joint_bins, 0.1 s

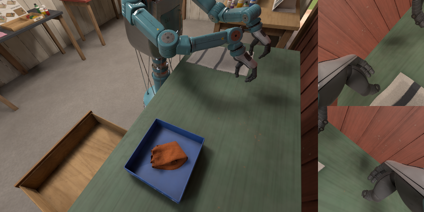R joints 76 18 -71 69 39 -68 51, 662 -111 906, 0 0 -100, 100 0 0, 34, tips 15 22 124, 21 71 125, 4 72 125. L joints 61 10 -40 71 18 -78 34, 658 118 905, 0 -1 -100, -100 0 0, 34, tips 15 -22 124, 21 -71 125, 4 -71 125. Torso joints 296. Base. Camera 734 -808 1437, -45 44 -77, 78 62 -10

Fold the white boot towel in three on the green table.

128 128 128 128 128 128 128 91 128 128 128 128 128 128 128 128 128 128 128 128 127 128 128 128 89 128 128 128 128 128 128 128 128 128 128 120 143 134
